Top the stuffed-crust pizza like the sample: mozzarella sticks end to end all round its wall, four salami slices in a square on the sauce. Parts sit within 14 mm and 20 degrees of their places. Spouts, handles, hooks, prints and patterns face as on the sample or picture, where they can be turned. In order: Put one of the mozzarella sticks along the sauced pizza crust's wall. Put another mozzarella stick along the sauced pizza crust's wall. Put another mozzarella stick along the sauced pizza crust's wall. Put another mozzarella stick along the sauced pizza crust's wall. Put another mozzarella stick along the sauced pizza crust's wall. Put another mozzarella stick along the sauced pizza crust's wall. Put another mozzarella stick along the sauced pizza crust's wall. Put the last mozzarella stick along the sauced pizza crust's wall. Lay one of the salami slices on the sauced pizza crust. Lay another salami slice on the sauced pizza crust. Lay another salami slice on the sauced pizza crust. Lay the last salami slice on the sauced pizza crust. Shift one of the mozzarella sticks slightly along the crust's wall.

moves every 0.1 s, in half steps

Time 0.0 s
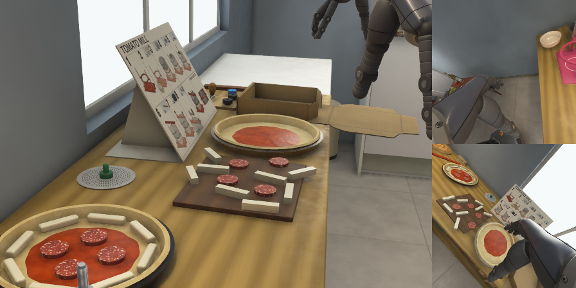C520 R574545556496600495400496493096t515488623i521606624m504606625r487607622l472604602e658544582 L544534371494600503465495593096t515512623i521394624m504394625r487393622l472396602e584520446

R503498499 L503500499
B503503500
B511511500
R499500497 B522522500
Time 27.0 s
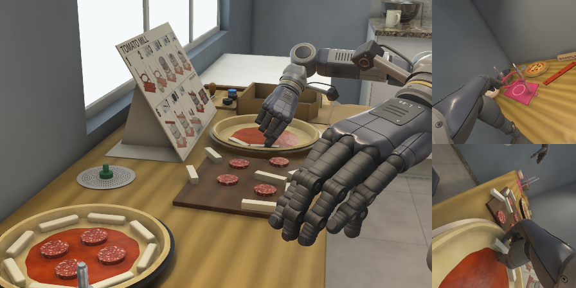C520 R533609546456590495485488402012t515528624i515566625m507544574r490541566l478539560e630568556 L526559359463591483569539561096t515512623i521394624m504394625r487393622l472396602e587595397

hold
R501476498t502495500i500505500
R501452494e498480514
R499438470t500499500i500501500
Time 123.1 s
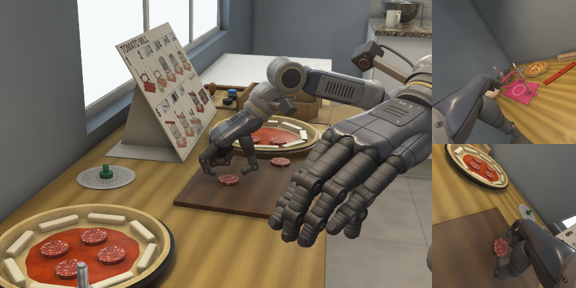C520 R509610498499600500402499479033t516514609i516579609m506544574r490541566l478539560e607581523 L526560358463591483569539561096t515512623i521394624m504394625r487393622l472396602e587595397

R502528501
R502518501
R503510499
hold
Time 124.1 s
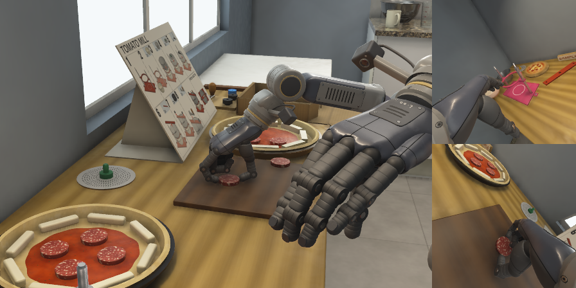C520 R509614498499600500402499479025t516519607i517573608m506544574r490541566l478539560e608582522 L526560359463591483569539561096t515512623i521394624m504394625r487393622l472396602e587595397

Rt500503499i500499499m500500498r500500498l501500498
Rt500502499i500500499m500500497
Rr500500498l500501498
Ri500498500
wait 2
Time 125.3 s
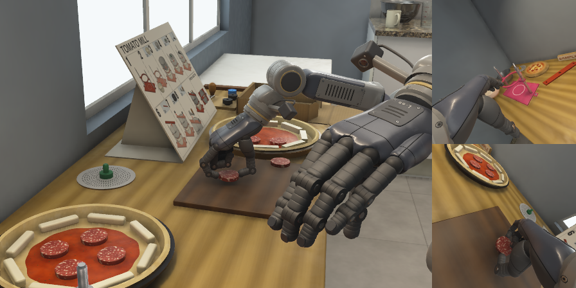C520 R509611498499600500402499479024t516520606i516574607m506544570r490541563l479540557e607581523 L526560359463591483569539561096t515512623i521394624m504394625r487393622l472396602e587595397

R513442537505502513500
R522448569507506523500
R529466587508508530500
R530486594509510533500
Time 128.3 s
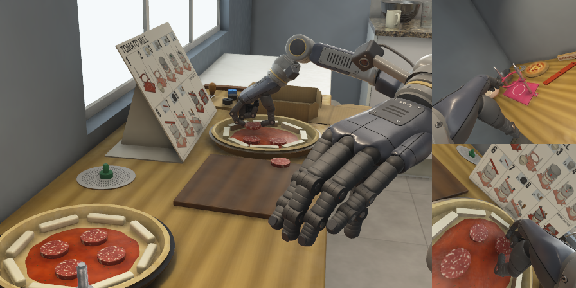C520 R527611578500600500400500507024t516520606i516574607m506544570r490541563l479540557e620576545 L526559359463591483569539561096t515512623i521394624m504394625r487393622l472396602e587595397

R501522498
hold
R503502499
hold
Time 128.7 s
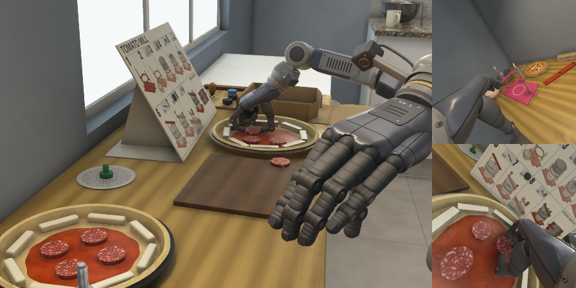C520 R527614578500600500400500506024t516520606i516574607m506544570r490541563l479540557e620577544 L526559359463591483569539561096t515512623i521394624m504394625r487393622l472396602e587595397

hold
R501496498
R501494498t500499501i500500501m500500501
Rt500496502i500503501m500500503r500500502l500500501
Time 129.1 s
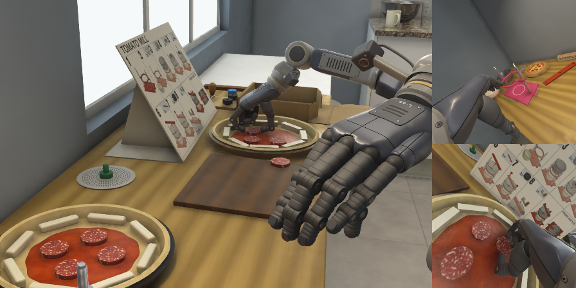C520 R527614578500600500400500507024t516520606i516574608m506544570r490541563l479540557e620577544 L526559359463591483569539561096t515512623i521394624m504394625r487393622l472396602e587595397

Rt499495502i499505501m500500504l500499503
Rt499495502
Rt500497501r500500502
R503494499t500499500
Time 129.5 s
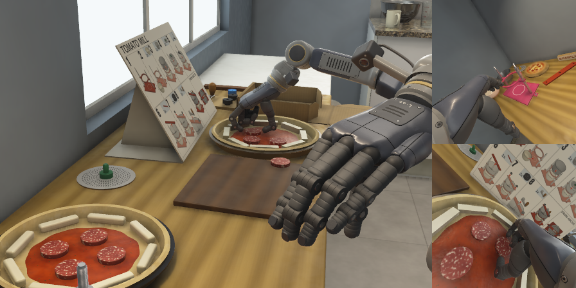C520 R527613578500600500400500507032t515514609i516579609m506544574r490540565l479539560e620576544 L526559359463591483569539561096t515512623i521394624m504394625r487393622l472396602e587595397

R503474499499500502500
R503450495502502505500
R510442474506504514500
R516448452510506525500
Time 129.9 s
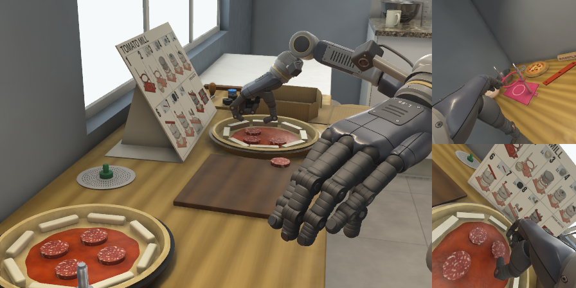C520 R527605576495600502400495508032t515514608i516579609m506544574r490540566l479539560e622578543 L526559359463591482569539561096t515512623i521394624m504394625r487393622l472396602e587595397

R521462439514508531500
R522478431513510533500
R522492422511510532500
R522498413508512529500
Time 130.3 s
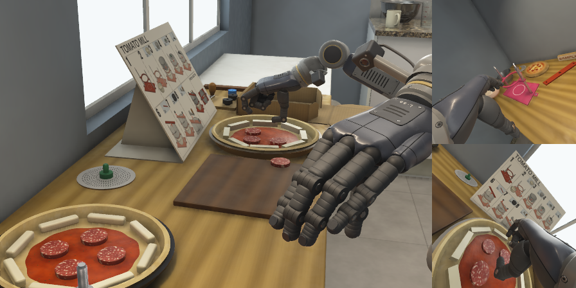C520 R530599564474596512405473513032t515514608i516579609m506544574r490540566l479539560e635592528 L526559359463591482569539561096t515512623i521394624m504394625r487393622l472396602e587595397

R524500405499514515500
R522500400492514498500
R517504409488514483500
R513508422484512472500e476494513
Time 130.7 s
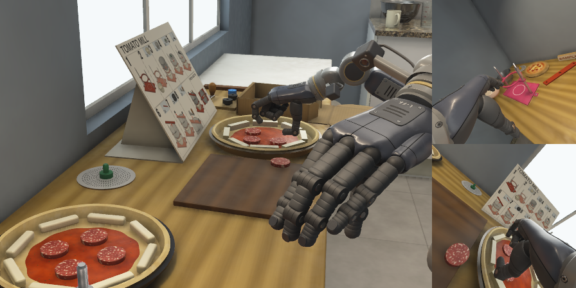C520 R535599541472595513408469524032t515514608i516579609m506544574r490540566l479539560e640597515 L526559358463591483569539561096t515512623i521394624m504394625r487393622l472396602e587595397

R512512433483510470500
R512516439483508470500
R512522443486506473500
R509522453491506478500
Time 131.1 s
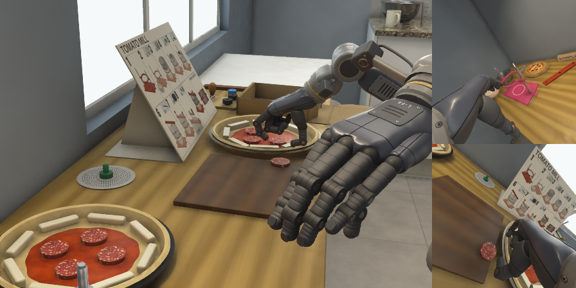C520 R538604527493600503406493533032t515514608i516579609m506544574r490540566l479539560e633595519 L526560359463591483569539561096t515512623i521394624m504394625r487393622l472396602e587595397

R507514472
R503504493497500496500
hold
hold
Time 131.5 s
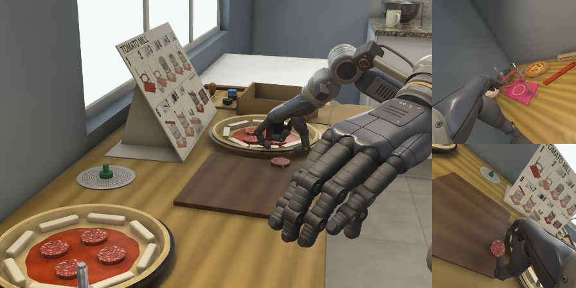C520 R539605523499600500406499534032t515514608i516579609m506544574r490540566l479539560e631595519 L526559359463591483569539561096t515512623i521394624m504394625r487393622l472396602e587595397

hold
hold
R501518498
R501536498
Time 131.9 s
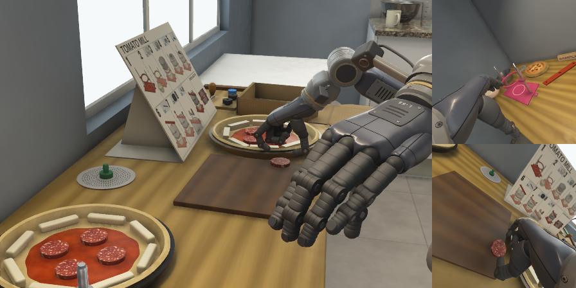C520 R539607523499600500406499534032t515514608i516579609m506544574r490540566l479539560e632595518 L526559359463591483569539561096t515512623i521394624m504394625r487393622l472396602e587595397

R503536499
R502528501
R502518501
R503510499
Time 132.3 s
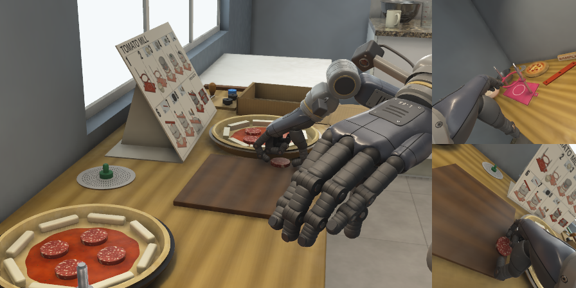C520 R539613523499600500406499534032t515515608i516579609m506544574r490540566l479539560e635596516 L526559359463591483569539561096t515512623i521394624m504394625r487393622l472396602e587595397

R502506501
R502506501
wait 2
Rt501500500i500499499
Rt502509499i501491499
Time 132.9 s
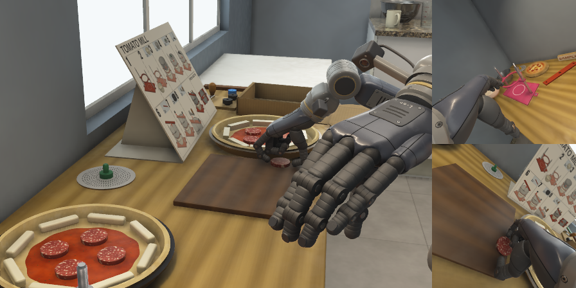C520 R539613523499600500406499534031t515515607i516578608m506544574r490540566l479539560e635596516 L526560358463591483569539561096t515512623i521394624m504394625r487393622l472396602e587595397

Rt501503500i500498500
Rt500502499i500499499m500500498r500500498l500500498
Rt500502499i500499499m500500497
Rr500500497l500500498
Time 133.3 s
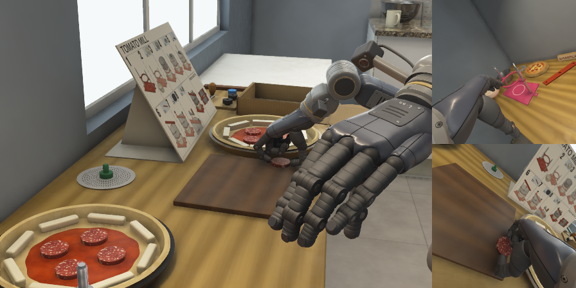C520 R539614523499600500406499534026t516519606i516575607m506544572r491540564l478539558e635596516 L526560359463591483569539561096t515512623i521394624m504394625r487393622l472396602e587595397

Rm500500498l501501498
hold
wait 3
R502496501
R503486499
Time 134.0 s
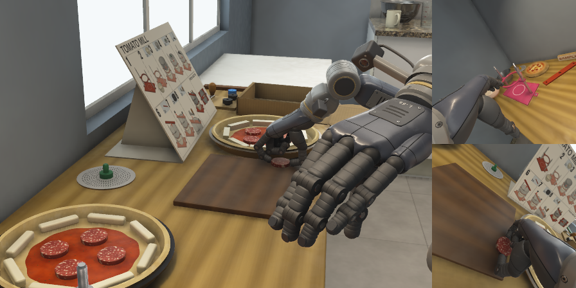C520 R539613523499600500406499534025t516519606i516574607m506544571r491540563l479540556e635596516 L526560359463591483569539561096t515512623i521394624m504394625r487393622l472396602e587595397

R502468501
R503450504501500503500
R507444519506504512500
R510448538511508523500
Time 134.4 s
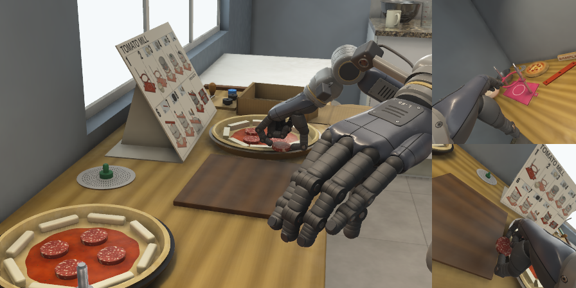C520 R539603526493600503407492536025t516519606i516574607m506544570r491540563l479540556e633595518 L526560359463591483569539561096t515512623i521394624m504394625r487393622l472396602e587595397

R513462555512512530500
R513478562513514533500
R513490566511516532500
R513496575508518530500
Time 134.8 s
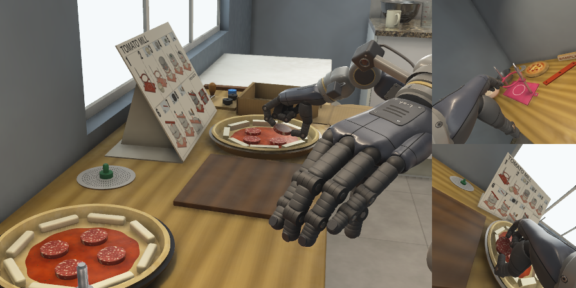C520 R541599541470595514416467544025t516519606i516574607m506544570r491540563l479540556e643598511 L526559359463591483569539561096t515512623i521394624m504394625r487393622l472396602e587595397

R512500586502520519500
R511504596494524504500
R507506592486522489500e466486557
R504510580482518478500e454478573
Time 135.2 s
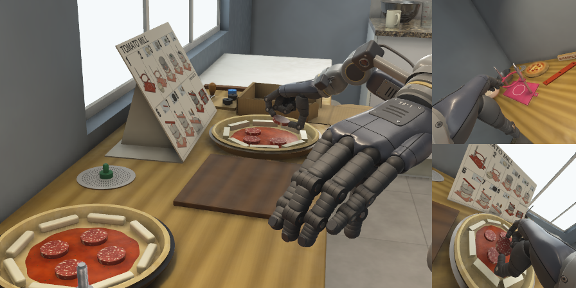C520 R542600558471595513424469557025t516519606i516574607m506544570r491540563l479540556e642598514 L526559359463591483569539561096t515512623i521394624m504394625r487393622l472396602e587595397

R503512568483516472500e449472573
R504516562483514470500
R504522557486510473500
R503526550489508477500
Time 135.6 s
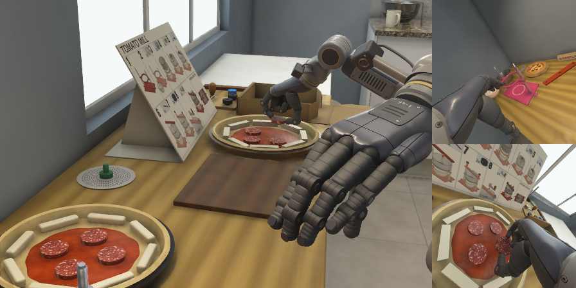C520 R543605573495600502427495568025t516519606i516574607m506544570r491540563l479540556e631591528 L526559359463591483569539561096t515512623i521394624m504394625r487393622l472396602e587595397

R502520532493506483500
R502506514
hold
hold
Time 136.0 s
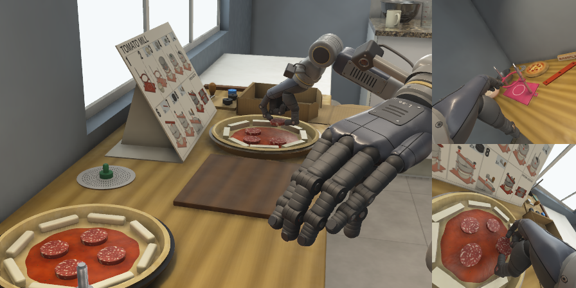C520 R543607576500600500428500569025t516519606i516574607m506544570r491540563l479540556e628588532 L526559359463591483569539561096t515512623i521394624m504394625r487393622l472396602e587595397

R503502499
R501518498
R501534498
R503532499
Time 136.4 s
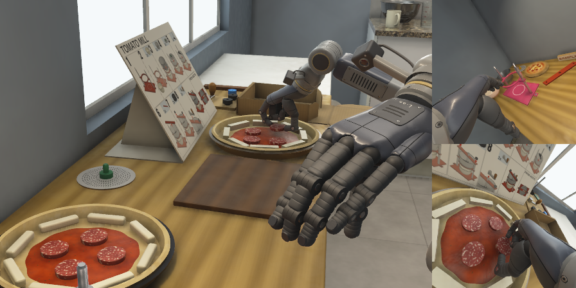C520 R543611576500600500428500569025t516519606i516574607m506544570r491540563l479540556e629589530 L526559359463591483569539561096t515512623i521394624m504394625r487393622l472396602e587595397

R503522499
R503510499
hold
hold
hold
